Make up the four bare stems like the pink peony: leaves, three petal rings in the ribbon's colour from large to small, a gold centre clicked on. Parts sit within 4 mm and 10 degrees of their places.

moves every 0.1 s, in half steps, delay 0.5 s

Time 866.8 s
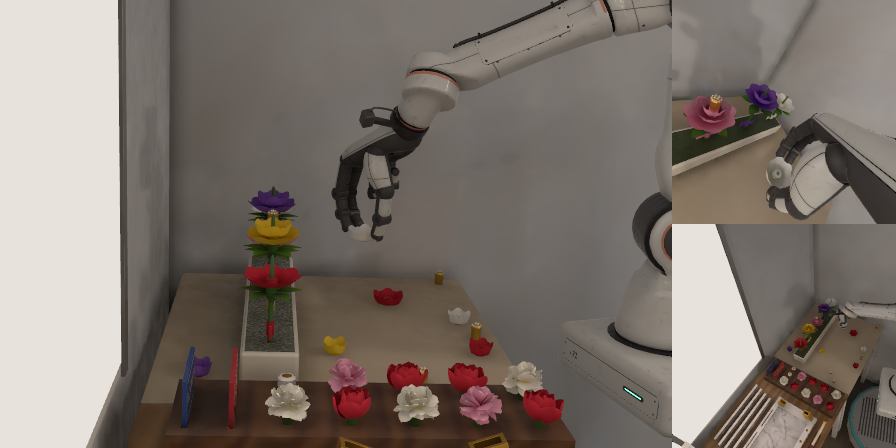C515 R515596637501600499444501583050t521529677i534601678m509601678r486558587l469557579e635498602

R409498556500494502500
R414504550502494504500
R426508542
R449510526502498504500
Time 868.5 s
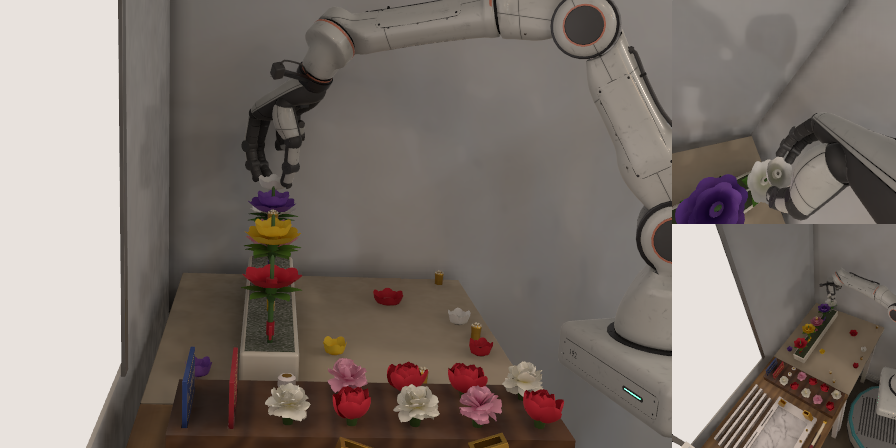C515 R474585669501600500433500575050t521529677i534601678m509601678r486558587l469557579e598509615

R502504500
R502510500
R502512500
R502516500
R502518500
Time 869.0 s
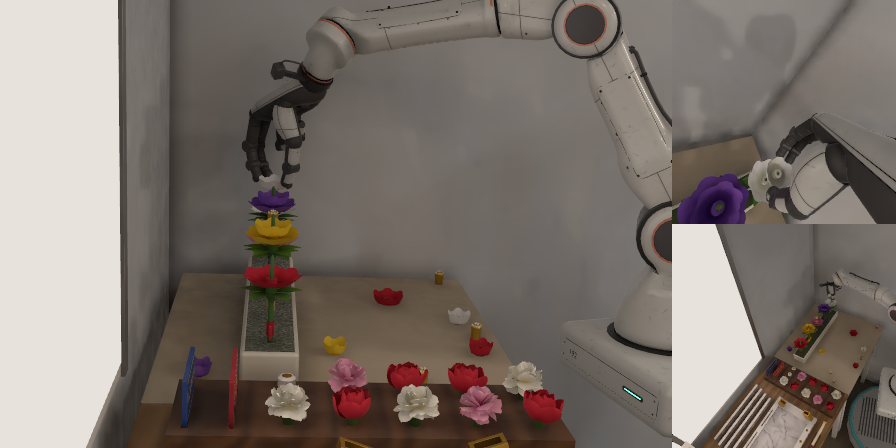C515 R474585669501600500433500575050t521529677i534601678m509601678r486558587l469557579e598508615

R502524498500500500500
R504526498
R504522500
R502514500
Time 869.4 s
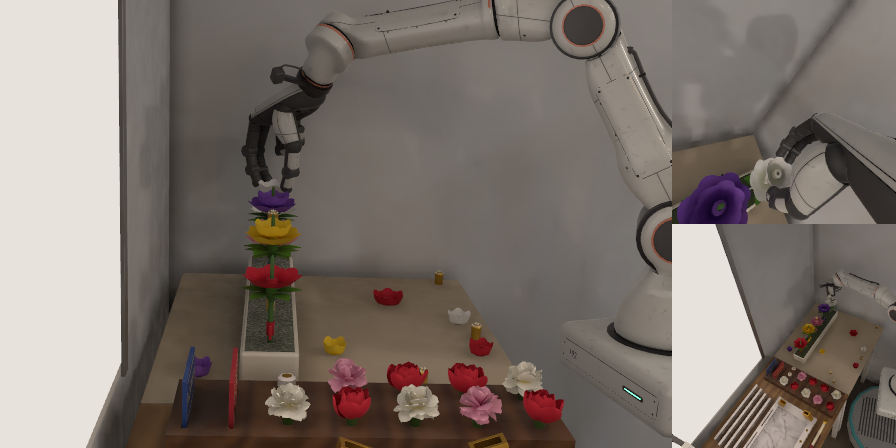C515 R474587669501600499434501575050t521529677i534601678m509601678r486558587l469557579e597509615

R502506498
R502502498t500503500
Rt500501500i500499500m500499500
Rt500499500i500501500m500501500
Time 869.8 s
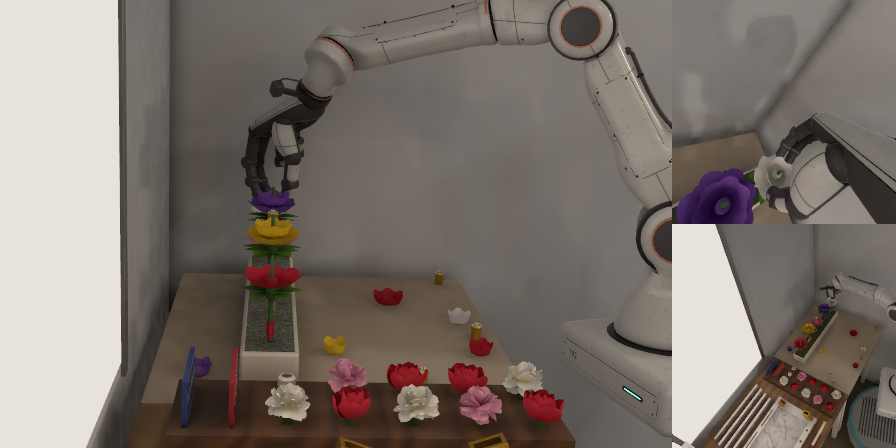C515 R474593669501600499434501575050t521529676i534601678m509601678r486558587l469557579e596509615

Rt500499500i500502500m500502500
Rt500498500i500502500m500502500
Rt500498500i500503500m500503500
Rt500495500i500506500m500507500r500500501l500500501
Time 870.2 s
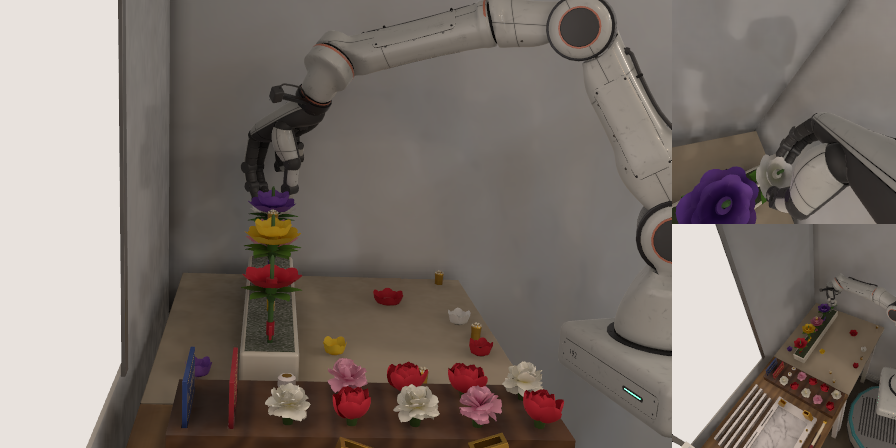C515 R474595669501600499434501575051t521529677i534601678m509601678r486558587l469557579e596509616

Rt500494500i500508500m500508500r500500503l500500502
Rt500496500r500499504l500500502
Rl500500502
Rr499500503l500500502
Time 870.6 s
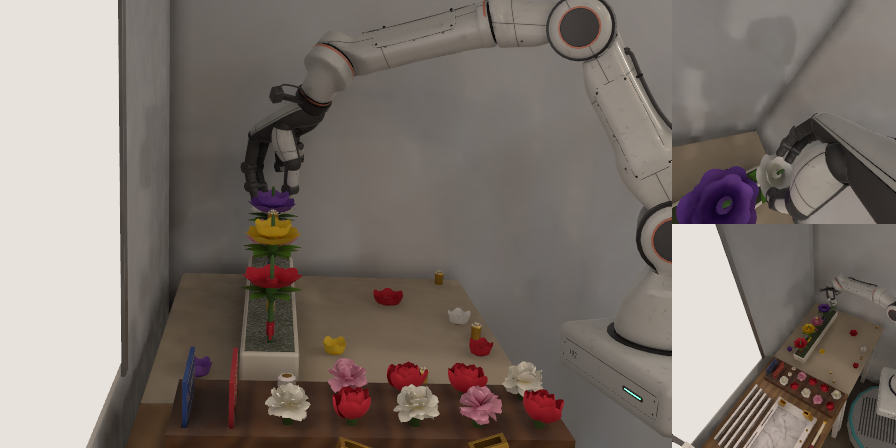C515 R474595669501600499434501575054t521527677i534603678m509603678r486558587l469557579e596509616

Ri499500500r499500503l500500502
hold
Rl501499501
Rl501499501
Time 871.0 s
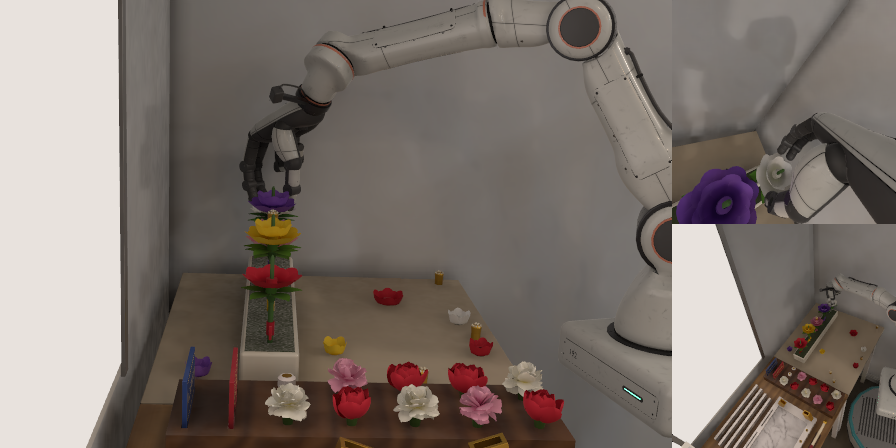C515 R474595669501600499434501575068t521522677i534611678m509611678r486557590l469557581e596509616

Rl501499501
hold
R504496500
R504486500
R504474500
R510466498
R522464497
R548468494500502500500
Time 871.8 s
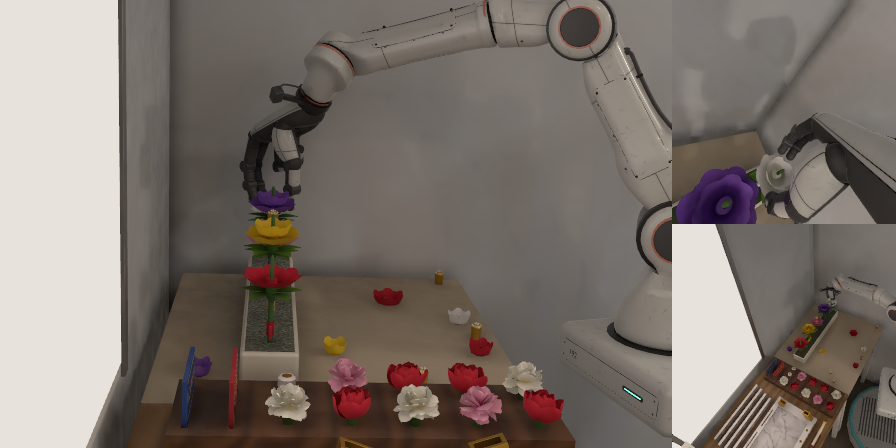C515 R474595669501600499434501575069t521521677i533611678m509612678r486557594l470556584e596509616

R574476490500504500500
R590494488500506500500
R597514485500506498500
R593536482500508498500
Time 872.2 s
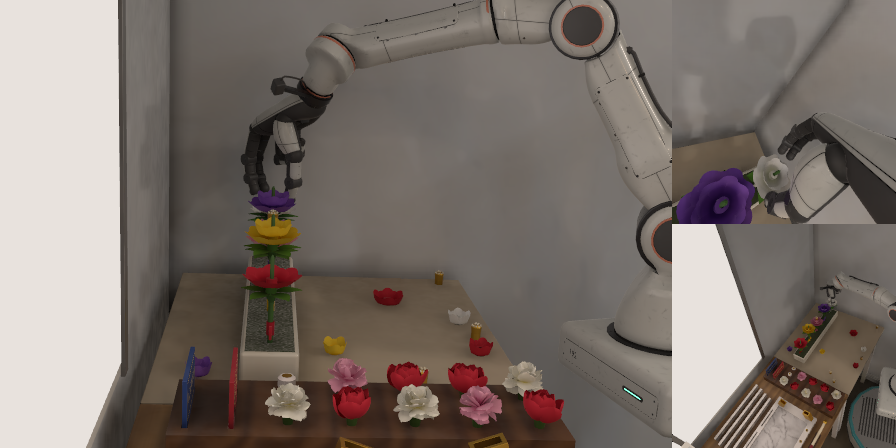C515 R475591669501600499434501575069t521521677i533611678m509612678r486557594l470556584e598509615

R585552480500508498500
R577562478500506498500
R575568476500506498500
R571568473500508498500
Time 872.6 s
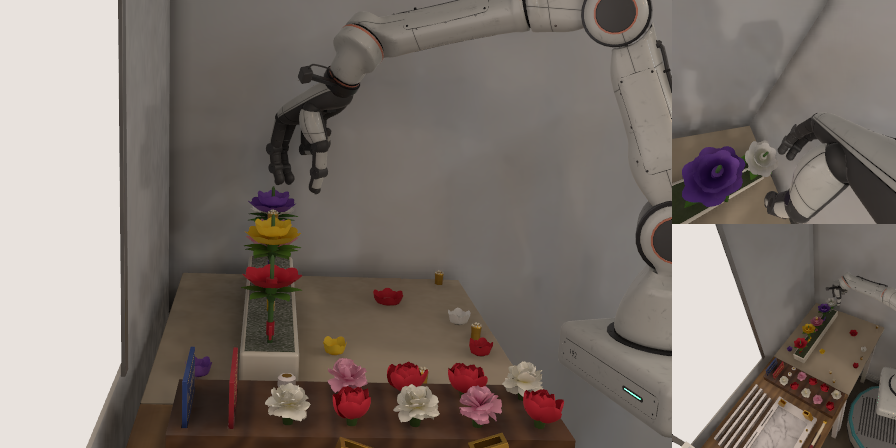C515 R489586667500600500436500577069t521521677i533611678m509612678r486557594l470556584e610503611

R571570473500508498500
R565572473500506498500
R561574475500506498500
R547568480
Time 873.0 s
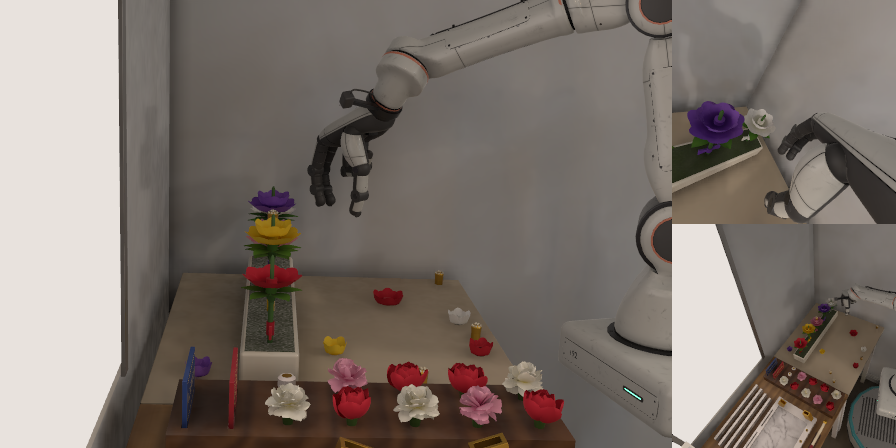C515 R508596663500600500440500580068t521521677i533611678m509612678r486557594l470556584e624499606

R533560486500504498500
R516546493
R504528498
R502512500
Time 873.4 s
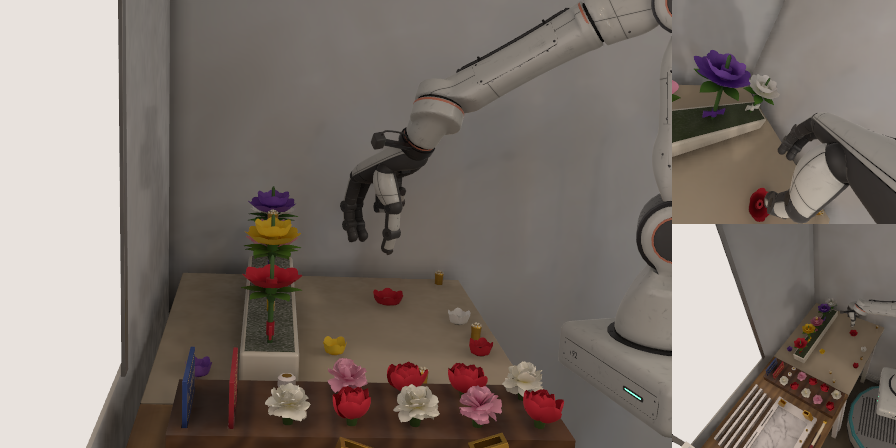C515 R523612657500600500444500583068t521521677i533611678m509612678r486557594l470556584e632498603

hold
hold
hold
hold
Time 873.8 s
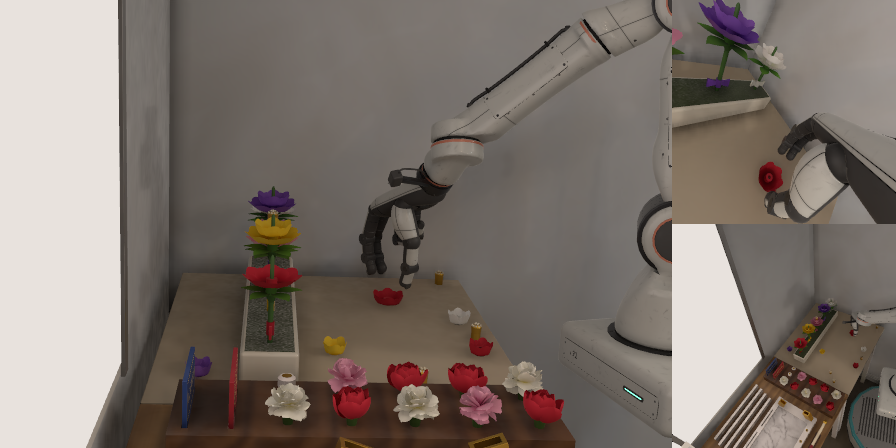C515 R530625654500600500447500584068t521521677i533611678m509612678r486557594l470556584e630498604

hold
R498500500
hold
hold
hold
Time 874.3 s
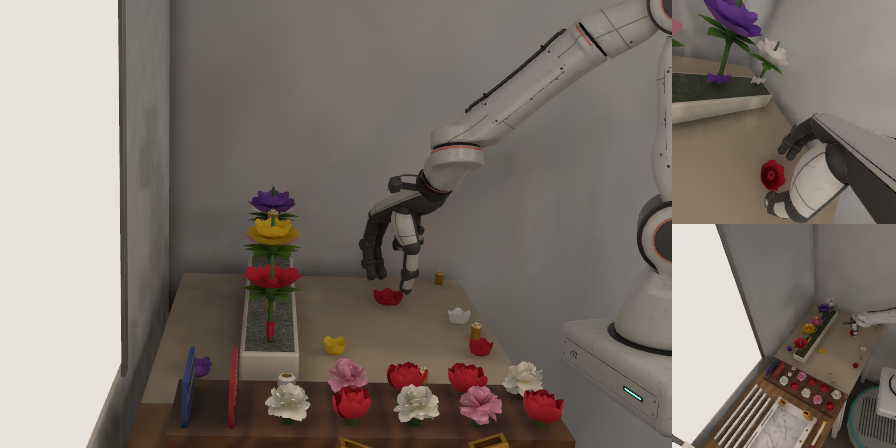C515 R531627654501600500446500584068t521521677i533611678m509612678r486557594l470556584e629498604

R500510500
R500522500
R502526500
R502520500
R500514500
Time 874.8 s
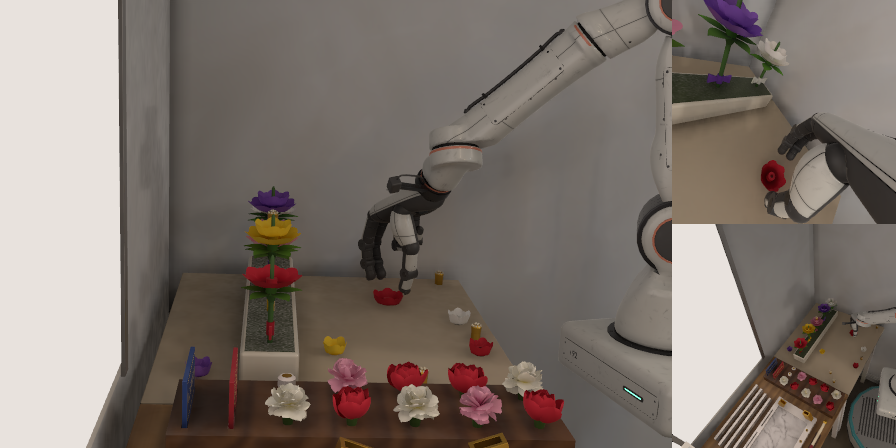C515 R530627654501600500446500584068t521521677i533611678m509612678r486557594l470556584e629498604

R500510500
hold
hold
hold
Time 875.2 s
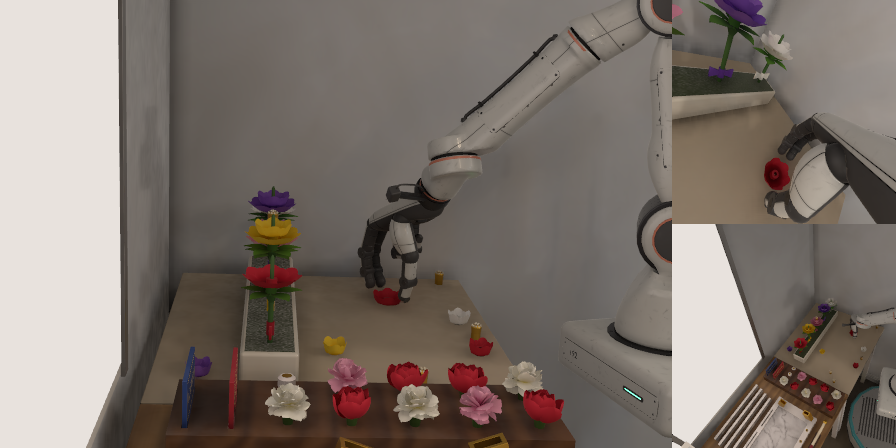C515 R530631654501600500446501584068t521521677i533611678m509612678r486557594l470556584e626498605

Rt500506500i500495500m500494500
Rt500511500i500489500m500488500
Rt500512500i500488500m500487500
Rt500510500i500490500m500494500
Rt500500499i500501500m499499499
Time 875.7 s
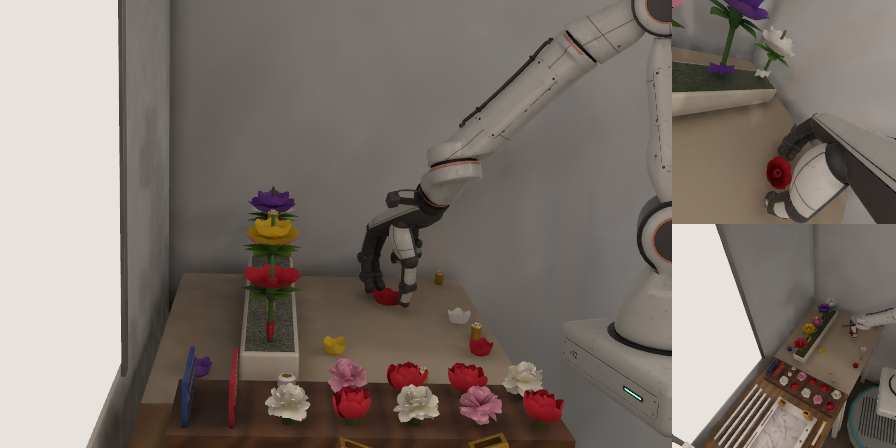C515 R530633655501600500446500584068t521521677i533611678m509612678r486557594l470556584e624499606

Rt501503499i500500499m499498499r500501497l501500498
R502492500m500498499r500500496l501501496
R500480500t501506500i500497500m500497500r500500496
R496462494500498500500r500501496l500501497
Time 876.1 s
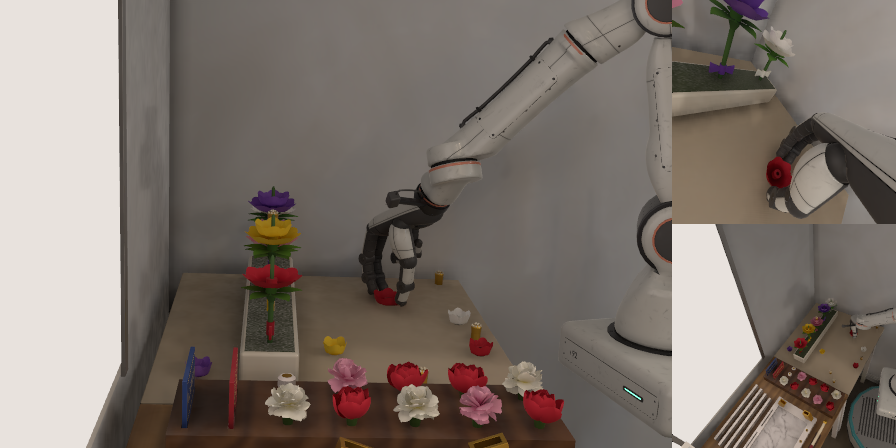C515 R530633655501600500446500584050t521529677i534601678m509601679r486557594l470556584e624499606

R489444483500496500500
R480430465500490500500
R469424447500482500500
R463424434498474500500t499505499m500497499r500501498l501500499
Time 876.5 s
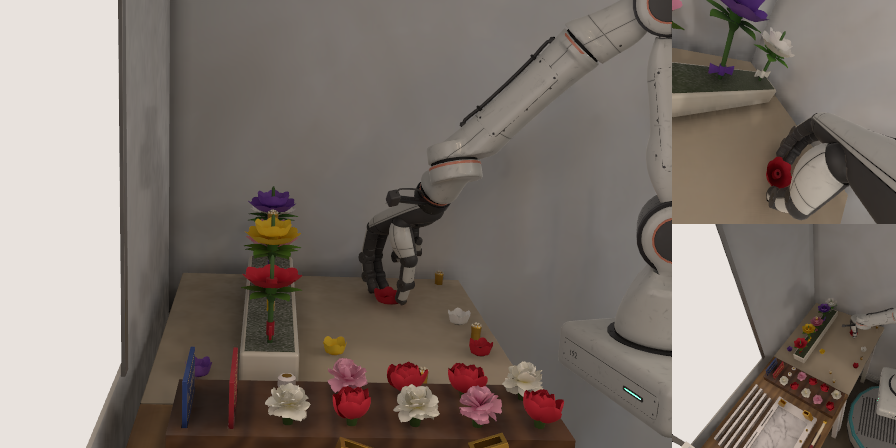C515 R530631655501600500446500584051t522529677i534602678m509601678r486557590l470557581e626498605

R460426428498472500500
R460428424498470500500
R460430422498470498500
R464432422498468498500
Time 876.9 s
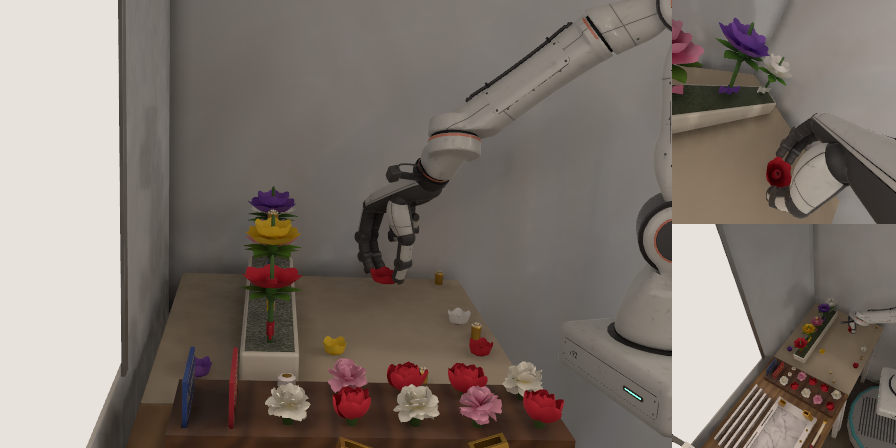C515 R527620649501600501442500582050t522530677i534601678m509601679r486558588l469557579e632498603

R468434419498468500500
R470436415498468500500
R470440413496466500500
R468446411496466500500
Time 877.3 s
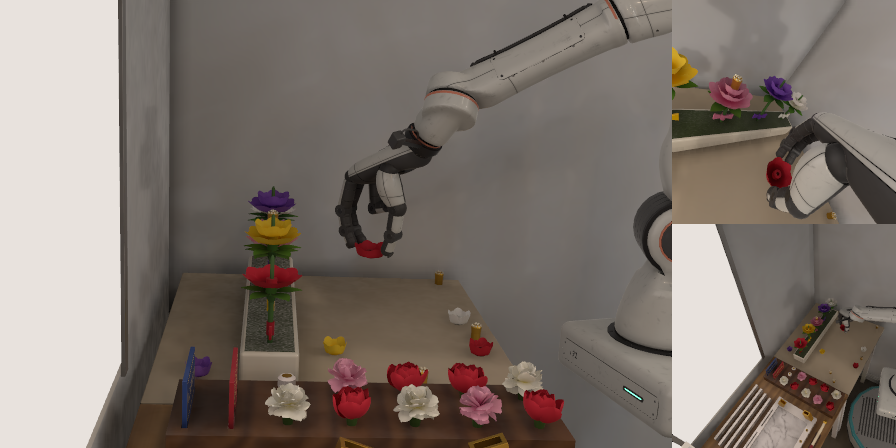C515 R517602631501600501424500566050t521529677i534601678m509601679r486559586l470557578e640498601

R462452408498466500500
R454462408498468500500
R446470409496468500500
R442476411496468500500
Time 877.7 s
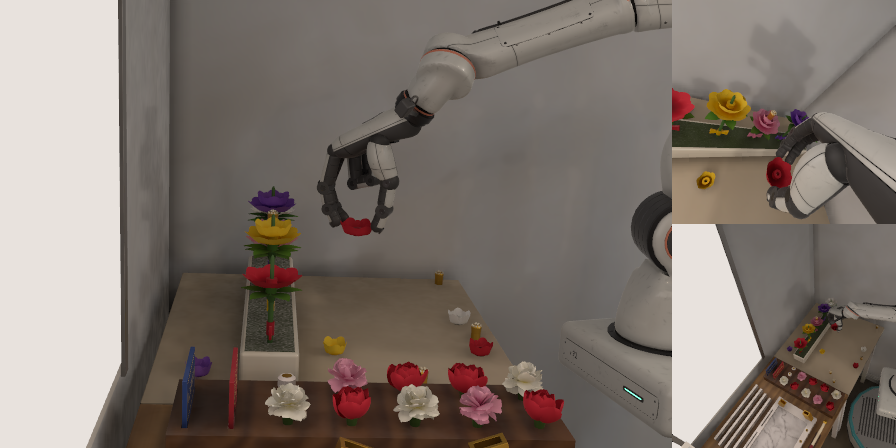C515 R511589615501600502412500548050t521529677i534601678m509601679r486559586l470557578e642498601

R440480411498470502500
R438488413498472502500
R436500415496472502500
R442514427496476502500
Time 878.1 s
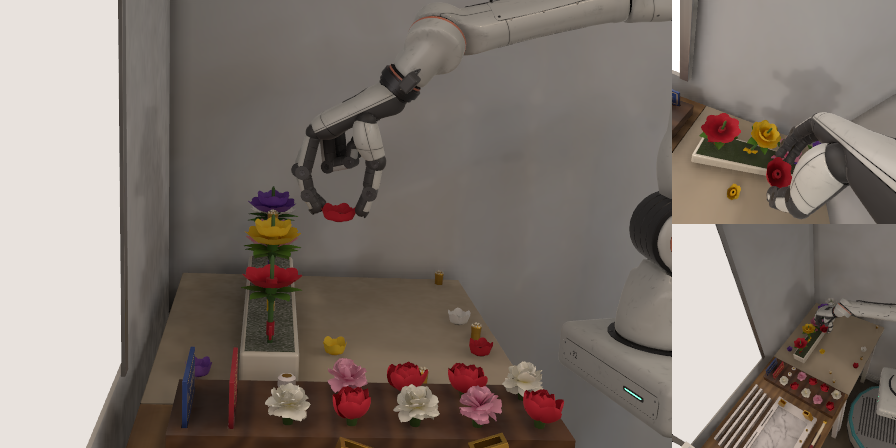C515 R501579593501600502402501522050t521529677i534601678m509601679r486559586l470557578e636498601

R457528446498482502500
R474534467498488502500
R487532485496492502500
R496522496
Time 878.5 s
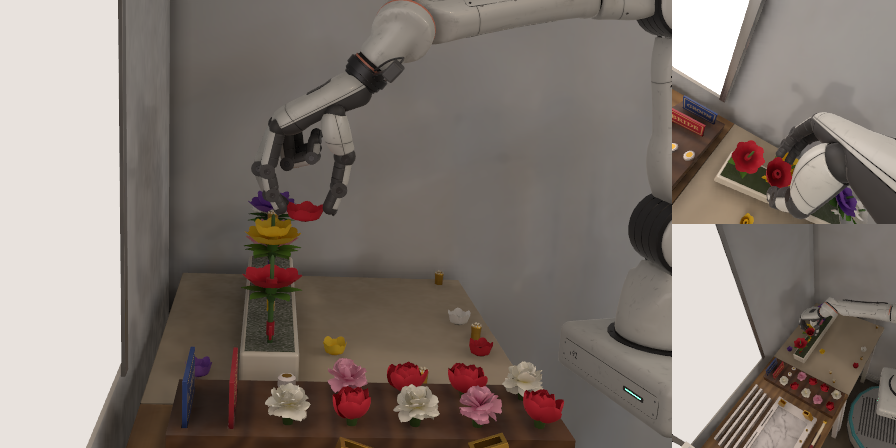C515 R490576576501600502400501503050t521529677i534601678m509601679r486559586l470557578e625498599

hold
R502502502t501505499
hold
hold
